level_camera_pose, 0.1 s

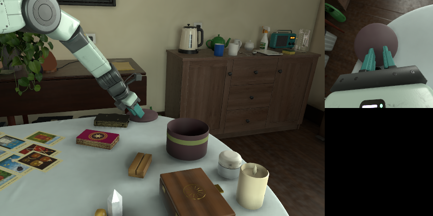R -86 420 984, 42 79 44, 72 0 -69, 25. Camera 446, 1 37 93, 100 -3 0
R478605496542579544572500431025

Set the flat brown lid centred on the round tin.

R478606497542580544572500431024
